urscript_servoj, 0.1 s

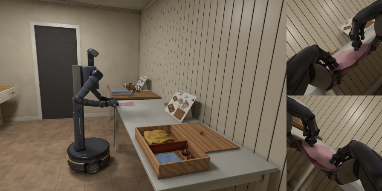R joints -43 5 -15 117 -2 11 -4, 341 -90 3, 72 20 -67, 64 18 74, 17, tips 15 30 125, 21 61 126, 4 62 126, -12 63 122, -28 63 109. L joints 15 44 -83 112 -85 -39 114, 362 11 0, 57 -48 -67, -51 43 -74, 21, tips 15 -29 124, 21 -64 126, 4 -65 125, -13 -62 122, -28 -63 109. Torso joints 714. Base. Camera -378 -2128 605, 47 86 -21, 88 -47 4
servoj([-0.7506, 0.0931, -0.2678, 2.0340, -0.0433, 0.1973, -0.0728]) # right
rq_move(211) # right
set_thumb([0.015, 0.030, 0.125]) # right
set_index([0.021, 0.061, 0.126]) # right
set_middle([0.004, 0.062, 0.126]) # right
set_ring([-0.012, 0.063, 0.122]) # right
set_little([-0.028, 0.063, 0.109]) # right
servoj([0.2642, 0.7639, -1.4474, 1.9530, -1.4805, -0.6794, 1.9931]) # left
rq_move(200) # left
set_thumb([0.015, -0.029, 0.124]) # left
set_index([0.021, -0.064, 0.126]) # left
set_middle([0.004, -0.065, 0.125]) # left
set_ring([-0.013, -0.062, 0.122]) # left
set_little([-0.028, -0.063, 0.109]) # left
set_torso([0.714])
set_base([0.000, 0.000, 0.0000])

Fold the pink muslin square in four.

servoj([-0.7595, 0.0831, -0.2714, 2.0794, -0.0493, 0.1024, -0.0796]) # right
rq_move(224) # right
set_thumb([0.015, 0.029, 0.124]) # right
set_index([0.021, 0.054, 0.125]) # right
set_middle([0.004, 0.056, 0.125]) # right
set_ring([-0.012, 0.057, 0.122]) # right
set_little([-0.028, 0.058, 0.109]) # right
servoj([0.2679, 0.7697, -1.4345, 2.0002, -1.3328, -0.6549, 1.8567]) # left
rq_move(225) # left
set_thumb([0.015, -0.034, 0.124]) # left
set_index([0.021, -0.057, 0.125]) # left
set_middle([0.004, -0.060, 0.125]) # left
set_ring([-0.013, -0.056, 0.122]) # left
set_little([-0.027, -0.058, 0.109]) # left
